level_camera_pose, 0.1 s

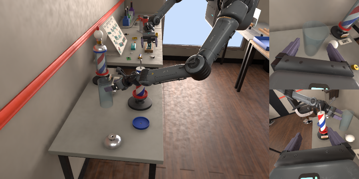R 108 492 1371, -2 31 -95, -100 9 5, 90. L -146 654 1070, -75 50 44, 50 0 86, 94. Base. Camera 822, 0 54 84, 100 0 0
R527623593498531405400509505090 L464664518425550544550500586094 B500500500

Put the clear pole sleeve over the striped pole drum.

L463663518
